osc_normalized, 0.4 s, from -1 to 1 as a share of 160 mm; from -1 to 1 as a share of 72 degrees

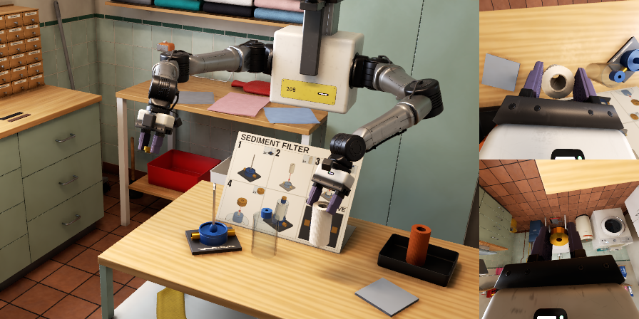R 752 -280 291, 42 -2 -91, 1 100 -2, 29. L 730 236 217, 54 -19 -82, -33 -94 0, 51. Base. Camera 2103 528 911, -86 -34 -38, -38 92 5

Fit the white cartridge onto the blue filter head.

[0.000, 0.000, 0.000, 0.000, 0.000, 0.000, 0.65, -0.031, -0.514, 0.260, -0.001, 0.000, -0.076, 0.20, 0.000, 0.000, 0.000]
